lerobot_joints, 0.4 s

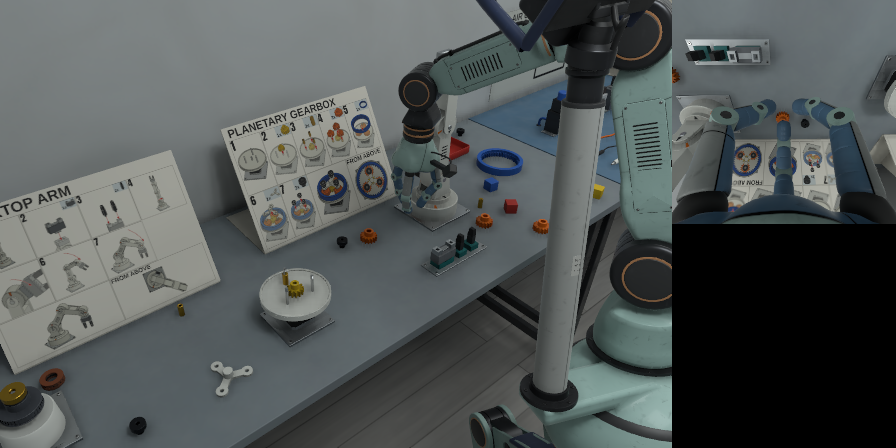R joints -45 6 106 -8 59 -35, 304 293 954, 0 2 -100, 12 99 2, 22, tips 0 -19 146, 17 10 147, -17 9 146. Torso joints 147. Base. Camera -595 687 1586, 79 -20 -58, -26 -97 -1
{"j1.pos": -44.6, "j2.pos": 5.7, "j3.pos": 106.0, "j4.pos": -8.5, "j5.pos": 59.4, "j6.pos": -34.7, "grip.pos": 16, "thumb_x.pos": 0.0, "thumb_y.pos": -19.1, "thumb_z.pos": 146.4, "index_x.pos": 17.0, "index_y.pos": 9.8, "index_z.pos": 146.8, "middle_x.pos": -16.5, "middle_y.pos": 9.3, "middle_z.pos": 146.4, "t1.pos": 147.3, "forward.pos": 0.0, "left.pos": 0.0, "turn_left.pos": 0.0}

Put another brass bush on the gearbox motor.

{"j1.pos": -29.5, "j2.pos": -2.4, "j3.pos": 114.8, "j4.pos": -6.2, "j5.pos": 57.4, "j6.pos": -50.6, "grip.pos": 16, "thumb_x.pos": 0.0, "thumb_y.pos": -19.8, "thumb_z.pos": 146.6, "index_x.pos": 17.7, "index_y.pos": 10.5, "index_z.pos": 147.0, "middle_x.pos": -16.6, "middle_y.pos": 9.4, "middle_z.pos": 146.4, "t1.pos": 147.3, "forward.pos": 0.0, "left.pos": 0.0, "turn_left.pos": 0.0}
